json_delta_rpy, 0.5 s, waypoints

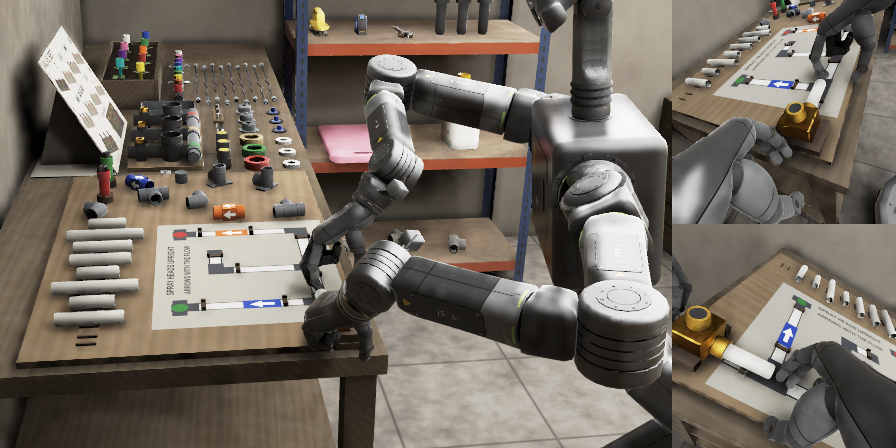R 431 83 892, -5 21 -98, 98 22 0, 42, tips 15 18 124, 23 75 125, 6 75 125, -9 40 66, -22 39 60. L 400 285 889, -18 -29 -94, -85 53 0, 42, tips 15 -18 124, 24 -75 125, 6 -75 125, -10 -40 66, -21 -39 60. Base. Camera 347 1459 1571, 6 -92 -38, -100 -7 2

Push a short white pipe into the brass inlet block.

{"right": {"position": {"x": -3.6, "y": 15.9, "z": -1.5}, "grip": 0.43, "thumb": {"thumb_x": 0.1, "thumb_y": 0.0, "thumb_z": 0.0}, "index": {"index_x": 0.0, "index_y": 0.1, "index_z": 0.0}, "middle": {"middle_x": 0.0, "middle_y": -0.6, "middle_z": -0.1}, "ring": {"ring_x": 0.0, "ring_y": 0.0, "ring_z": 0.1}, "little": {"little_x": 0.1, "little_y": 0.0, "little_z": 0.1}}, "left": {"position": {"x": -0.3, "y": -13.8, "z": -0.8}, "rotation": {"roll": 0.2, "pitch": -0.4, "yaw": 0.5}, "thumb": {"thumb_x": 0.1, "thumb_y": 0.5, "thumb_z": 0.1}, "index": {"index_x": 0.1, "index_y": 0.4, "index_z": 0.1}, "middle": {"middle_x": 0.0, "middle_y": -0.2, "middle_z": 0.1}, "ring": {"ring_x": -0.1, "ring_y": -0.4, "ring_z": -0.1}, "little": {"little_x": 0.7, "little_y": 0.5, "little_z": 0.0}}, "base": {"forward": -0.1, "left": 0.0, "turn_left": 0.0}}
